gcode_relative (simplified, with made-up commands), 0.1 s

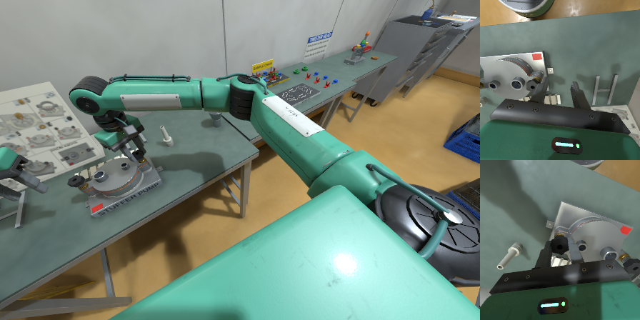R 610 100 116, 0 0 -100, -61 79 0, 32. L 550 341 161, 0 0 -100, 11 99 0, 46. Base. Camera 125 -33 522, 56 -31 -77, -48 -88 0

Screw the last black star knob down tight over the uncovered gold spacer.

T1 G91 G1 X0.0 Y0.0 Z0.0 A0.1 B-0.1 C-12.5 S1.3
